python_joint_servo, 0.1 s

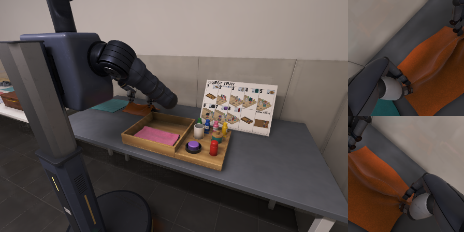R joints 46 14 -67 86 20 -68 55, 569 31 62, -1 8 -100, 98 20 0, 0, tips 16 37 124, 16 56 124, 7 45 63, -10 42 56, -22 42 51. L joints 51 45 -66 89 58 -59 31, 569 216 66, -23 -8 -97, -95 22 21, 0, tips 15 -39 126, 16 -54 126, 6 -45 63, -10 -42 56, -22 -41 51. Torso joints 761. Base. Camera -378 -688 534, 79 43 -43, 47 -88 -2
right.servo_j([0.803, 0.237, -1.162, 1.497, 0.345, -1.193, 0.968])
right.gripper.move(0.000)
right.move_thumb(0.016, 0.037, 0.124)
right.move_index(0.016, 0.056, 0.124)
right.move_middle(0.007, 0.045, 0.063)
right.move_ring(-0.010, 0.042, 0.056)
right.move_little(-0.022, 0.042, 0.051)
left.servo_j([0.896, 0.793, -1.155, 1.545, 1.011, -1.028, 0.539])
left.gripper.move(0.000)
left.move_thumb(0.015, -0.039, 0.126)
left.move_index(0.016, -0.054, 0.126)
left.move_middle(0.006, -0.045, 0.063)
left.move_ring(-0.010, -0.042, 0.056)
left.move_little(-0.022, -0.041, 0.051)
torso.move(0.761)
base.move(0.000, 0.000, 0.000)

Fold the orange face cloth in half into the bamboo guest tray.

right.servo_j([0.821, 0.242, -1.150, 1.531, 0.368, -1.229, 0.956])
right.move_thumb(0.017, 0.051, 0.119)
right.move_index(0.018, 0.044, 0.119)
right.move_little(-0.021, 0.042, 0.051)
left.servo_j([0.885, 0.823, -1.145, 1.616, 0.941, -1.010, 0.601])
left.move_thumb(0.017, -0.061, 0.117)
left.move_index(0.020, -0.033, 0.118)
left.move_middle(0.006, -0.044, 0.063)
left.move_ring(-0.010, -0.044, 0.055)
left.move_little(-0.021, -0.042, 0.051)
